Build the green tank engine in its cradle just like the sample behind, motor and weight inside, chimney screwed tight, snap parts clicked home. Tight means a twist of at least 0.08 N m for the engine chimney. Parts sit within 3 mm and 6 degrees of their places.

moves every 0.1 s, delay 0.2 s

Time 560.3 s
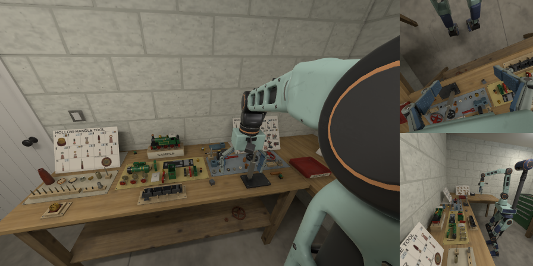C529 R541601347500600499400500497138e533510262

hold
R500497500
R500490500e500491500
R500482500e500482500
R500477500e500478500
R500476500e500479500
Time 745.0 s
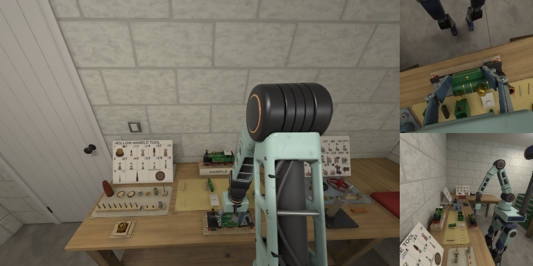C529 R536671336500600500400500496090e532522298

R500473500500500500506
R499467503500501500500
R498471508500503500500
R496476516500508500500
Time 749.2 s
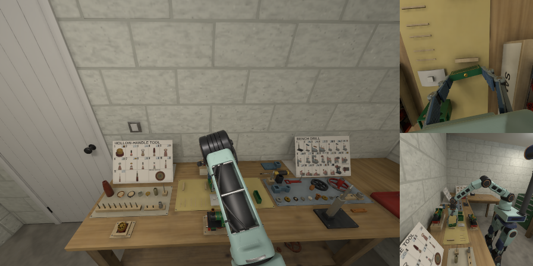C529 R519685404500600500478500597083e512562333

R500492497500498500500
R504479486500490500500
R509468472500480500500
R514465462499472500500
R514472458498468500500
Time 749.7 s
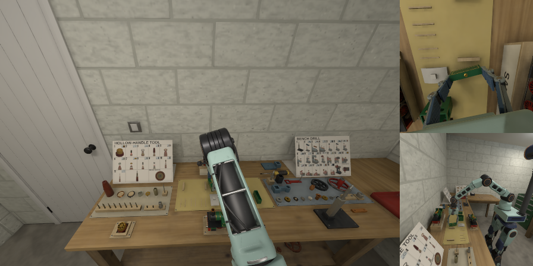C529 R520678399500600501467499594082e514552327

R514476457498464499500
R515478456499464499500
R515479456499464500500
R514482458498465500500
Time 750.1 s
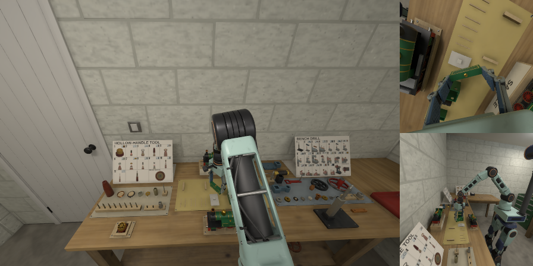C529 R526666381500600501425499566082e522534314

R514485458498465499500
R513489461499469499500
R511495467499475500500
R509501475499481500500
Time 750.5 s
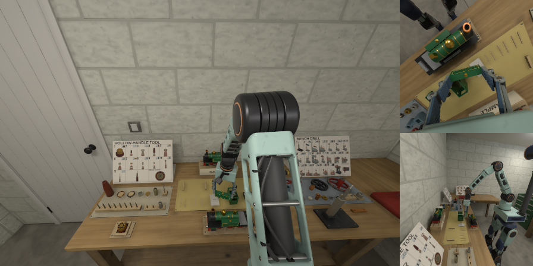C529 R532658363500600501402500520082e530523301

R505513486498491500500
R502523495499497499500
R500522500
R500515500
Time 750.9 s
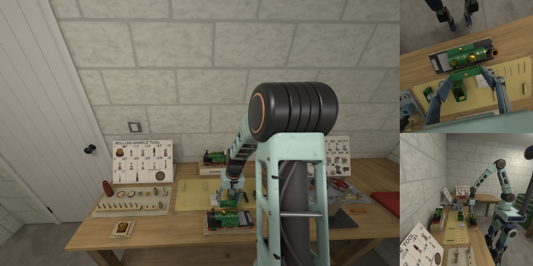C529 R536661354500600499400500497082e532523301

R500509500
R500506500
R500504500
R500502500
